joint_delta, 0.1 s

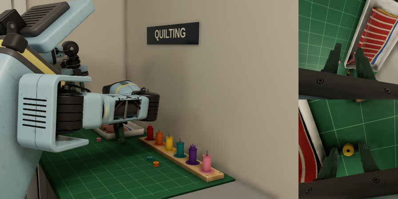R joints 118 17 -84 74 74 -92 93, 627 -97 15, 11 -9 -99, -60 -80 0, 38. L joints 142 21 -94 61 -79 89 -82, 672 149 196, 15 -9 -98, 83 -53 17, 28. Torso joints 281. Base. Camera -527 -767 418, 90 41 -17, 42 -91 0

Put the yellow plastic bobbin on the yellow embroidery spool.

R500501500501500500495495 B500500500
